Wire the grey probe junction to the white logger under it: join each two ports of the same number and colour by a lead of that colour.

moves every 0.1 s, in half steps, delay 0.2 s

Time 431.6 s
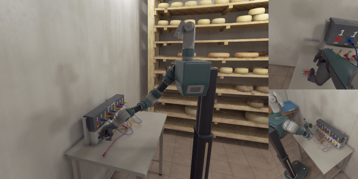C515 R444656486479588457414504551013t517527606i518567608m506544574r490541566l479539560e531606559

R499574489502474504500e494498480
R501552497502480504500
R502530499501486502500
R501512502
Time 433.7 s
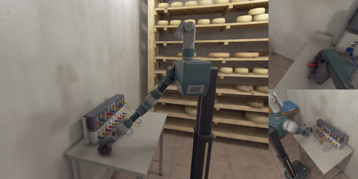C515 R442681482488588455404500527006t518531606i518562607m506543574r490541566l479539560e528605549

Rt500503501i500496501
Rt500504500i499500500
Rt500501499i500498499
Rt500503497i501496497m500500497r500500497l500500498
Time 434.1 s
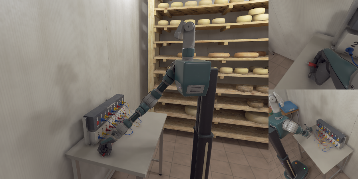C515 R442680482488588455404500527003t518533607i519558608m506543574r490541566l479539560e528605550

R503502501t500505496i501493496
Rt500506497m500500497r500500497l501500497
Rt500507498i501493498m500500497r500500497
Rt500504499i501495499m500500497r500500497l501501498
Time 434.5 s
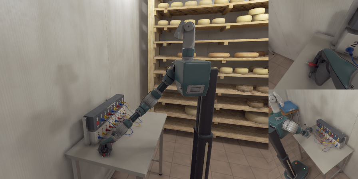C515 R442681483488588455404501527001t518534605i519557606m506544572r490540564l479539558e528605550

R504500498t500503499i500496499m500500497r500500497l500500498
Rt501504498i501496498m500500497r500500497l500500498
Rt501505498i501495498m500500497l500500498
R504496500t500506497i501494497m500500497r500501497l500501498
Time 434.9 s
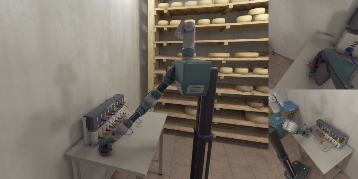C515 R442681483488588455404501527001t518534606i519557607m506544568r490540561l479540555e529605550

R505490504t500507497i501493497m500500497l500501498
R506478512500502500500r500501498l500501498
R510466524498506501500t501504499i501496499m500501498r500501498
R514458531497512499500t501503499m500501499
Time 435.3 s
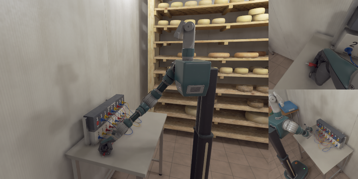C515 R442679483488589455404501527001t517534606i519557607m506544564r490541558l479541552e529605551

R515454535497522499500m500501501r500501500
R514454531496530497500t500504498m500500501
R513460529495536498500t500505497i500495497
R511462526495538498500t501506497i501494497m500500499r499501499e515508508
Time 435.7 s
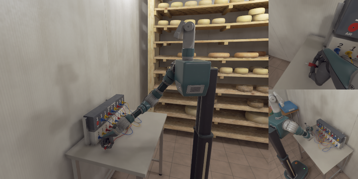C515 R445671491483588455408502539002t518534606i519557608m506545564r490542557l478541551e532607560

R513468525495538498500t501507497i501493496l500501500
R512468523494540496500
R513470520494540496500t501508497i501492496
R510468520496540497500
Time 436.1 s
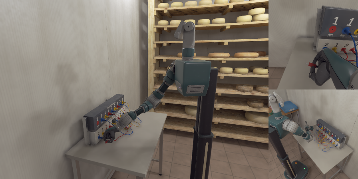C515 R446663497472586457422506562001t518534606i519557608m506545563r490543556l478542551e536609563

R512470519496538497500t501508496
R511470521495538498500
R511470521494540496500t501507497i501494497e500502482
R511468521494540496500t501504498i501496498e496500479
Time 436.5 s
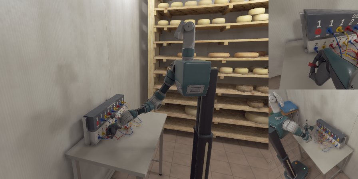C515 R448657502463585463443510581001t518534606i518557608m506545563r490543556l478542551e539612559

R510468520496540497500t501505498e495498478
R512470519496540497500t501504498
R510468520495538498500t500505498i501495497
R511468521494538496500t500504498
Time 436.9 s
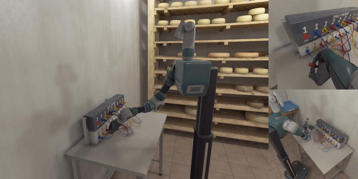C515 R450650507455585472469515594002t518534606i519557608m506545563r490543556l478542551e539612555

R511470521495540496500i500496498
R507470519496540497500m500500501r500500501l501499501
R503474519495540498500t501505498
R491480518495538498500t501503498
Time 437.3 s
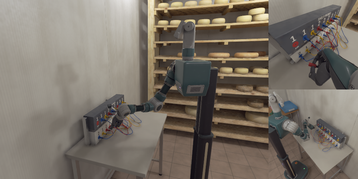C515 R451644512451585481497520598002t517534606i518557608m506545563r490543556l478542551e539612550

R478490518496536497500m500500501e462474474
R467500515496530497500e452466484
R460506514496522497500t500503499r500499501e451462496
R463506512497512499500e458468501
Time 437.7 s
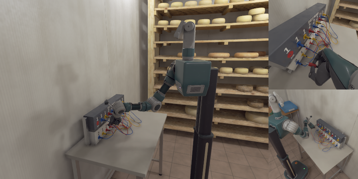C515 R448641517449585492523523594002t518534606i518557608m506545564r490543557l478541552e534609544

R475502508t500504499i501496498e470476507
R487502505e482486505
R496500500500500500500e492492502
R500500500
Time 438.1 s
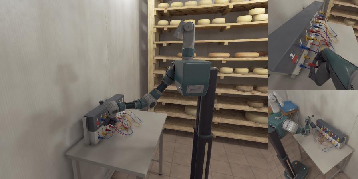C515 R441642519449586495531524592002t518534607i518557608m506545565r490542558l479541552e526603544

hold
hold
R502498499
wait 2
R493496499499502498500
R483492502498506496500e474476493
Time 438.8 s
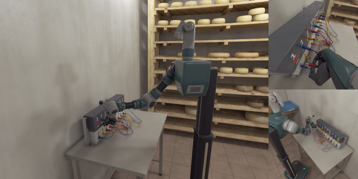C515 R440643519449586495531524592002t517534607i519557608m506545565r490542558l479541552e525602544

R477492503498506496500e468468494
R478494505500506496500e470468495
R480494506e473472496
R482494505499502498500e477474498
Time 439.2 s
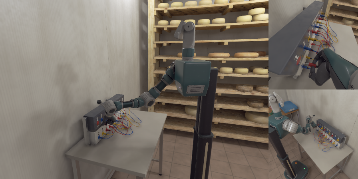C515 R437642520450587496534524591002t517534607i519557608m506545565r490542558l479541552e521598543

R487496505e482478500
R490498503e487482500
R494500501e490488498
R494498501
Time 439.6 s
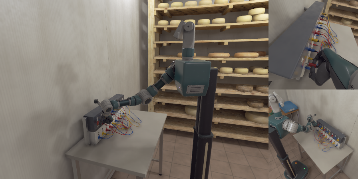C515 R433641521452588496536524590002t517534607i519557608m506545565r490542558l479541552e517593543

R496498500
R497498499
hold
hold
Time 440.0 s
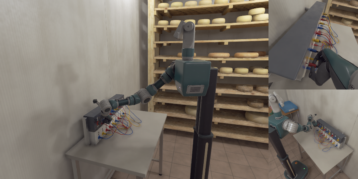C515 R431641522452588496536524590002t517534607i519557608m506545565r490542558l479541552e516591543

R502498499
hold
Rt501505497i501495497m500500501l500500501
Rt502510495i502491495
R499498498t502515491i502486491
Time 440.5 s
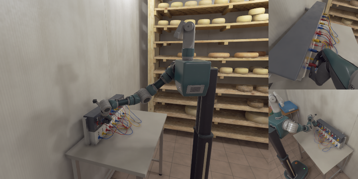C515 R431641522452588496536524590002t517534607i519557608m506545565r490542558l479541552e515591543

Ri502486491m500500499r500501499l500500499
R499498498t502517491i502484490m500500498r500501498e492490502
R496496497t503520489i502481487l500501498
R493496499m500500498r500501498
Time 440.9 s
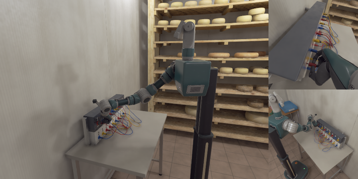C515 R430641522452588496536524590001t518535606i520557608m506545565r490542558l478541553e515591543

R491498500
R489498501t504522485i505478484e487482497
R487498502t505524483i506476481e486480498
R486496503t505527480i507474478e486480498
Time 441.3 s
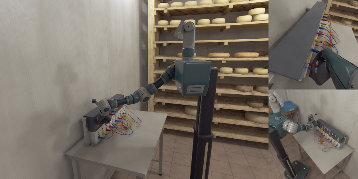C515 R429641522452588496536524590000t517536606i518557608m506545563r490543556l478542551e514589543

R486496503t506529477i508472475e487480497
R486496503t506528478e489482497
Re491486496
Rt506527479
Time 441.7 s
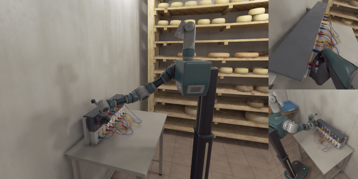C515 R427641522452588496536524590000t517537605i518558608m506545563r490543556l478542551e512586543

hold
hold
R488496504
R484498504
R482498505e487478496
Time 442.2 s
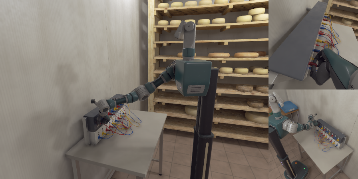C515 R427641522452588496536524590000t516538605i518559608m506545563r490543556l478542551e511585543

hold
R492498502
R502498499t506520486i506475484
Rt502507496i502490496
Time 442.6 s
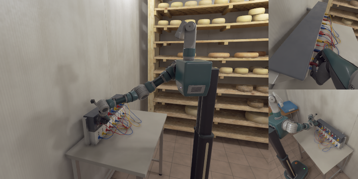C515 R427641522452588496537524590000t515539604i518560608m506545563r490543556l478542551e510583543

R502496499t499500500i500500501
Rt500499500i500501500
Rt500498500i500502500
Ri500502499
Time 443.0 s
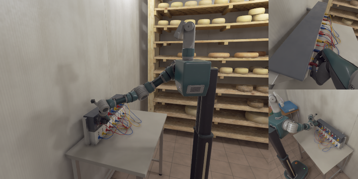C515 R427641522452588496536524590000t515538605i518560608m506545563r490543556l478542551e510585544

Rt500497499i499503499
hold
Rt500496500i499502500m500500501r500500501
R508494498t501493501i500503500m500499505r500499502l500500503
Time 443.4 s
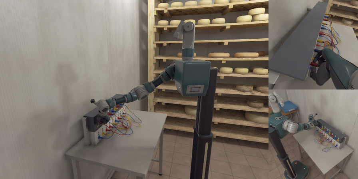C515 R426641522452588496536524590003t515536605i518564608m506545563r490543556l478542551e510585544

R513488498t502493502i500502500m500499506r500498506l501498505
R521478494500498500500m500500506r500499504l501498506
R532472488502494499500m500500506r500498506l501499503
R547470483504486500500m500500505r500499505l500500502
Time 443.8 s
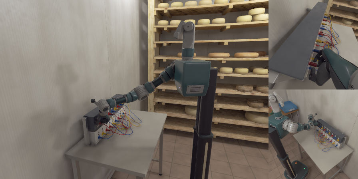C515 R428640522452588496536524590011t516529605i517567608m506544567r490542558l478541553e511585545

R562472482506478499500t500497500i499503500m500500504r500498503l500500502
R576482490507472496500t500491501i499508500r500500502
R582492503509466495500t498486504i498513503
R587506525512464496500t497484511i498516512
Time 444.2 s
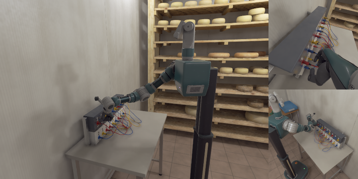C515 R437634519453588494528522594014t517527606i517568608m506544573r490540565l478540557e515591553

R586518546512464496500t499486515i499516517l501499501
R584524558510464497500t501490513
R584526563510462497500t503495507e558504610
R584528563512462496500t501499503e558492610
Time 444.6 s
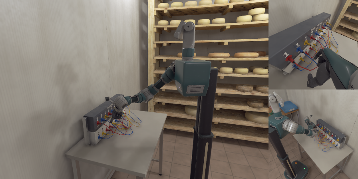C515 R454635524457590489504514599041t515509617i515587620m506544574r490540566l478540559e524598569

R584528563511464495500t499499501e563484605
R584528563509464495500e567476601
R582526564510464497500e568466598
R578526561510466497500e566458590
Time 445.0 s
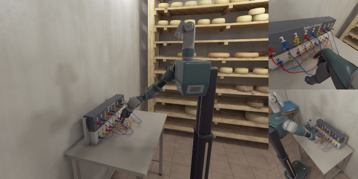C515 R471641538463591485477507597048t516504625i515591625m506544574r490540566l479539559e537598592

R573524555509470495500e561454579
R555518542507476496500
R536510527505484497500
R519504511502492499500
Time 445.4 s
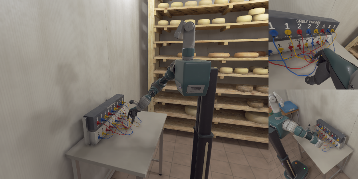C515 R488647551469593482454502589049t515503624i515591625m506544574r490540566l479539559e551590611

hold
R502500499
hold
hold
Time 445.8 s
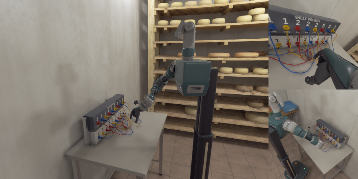C515 R493648555471594482448501585049t515503624i515591625m506544574r490540566l479539559e555586615

hold
hold
hold
hold
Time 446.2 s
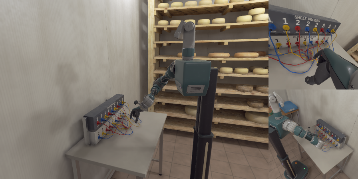C515 R493648555471594482448501585049t515503624i515591625m506544574r490540566l479539559e555586615

hold
hold
hold
hold
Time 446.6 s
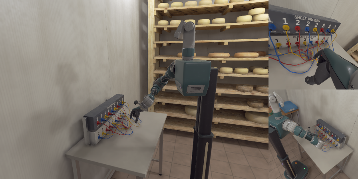C515 R493648555471594482448501585049t515503624i515591625m506544574r490540566l479539559e555586615

done
